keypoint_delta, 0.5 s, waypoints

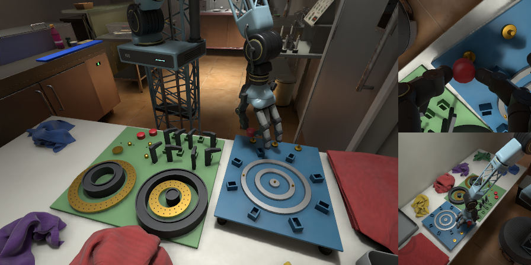R 180 420 579, 1 100 -3, 58 -3 -82, 31, tips 0 -29 176, 30 95 176, 0 25 178, -30 95 176. Camera 533, -2 60 80, 100 3 0

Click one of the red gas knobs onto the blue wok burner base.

R512506497510499487493500511t500507498i500500500m500489496r500500500
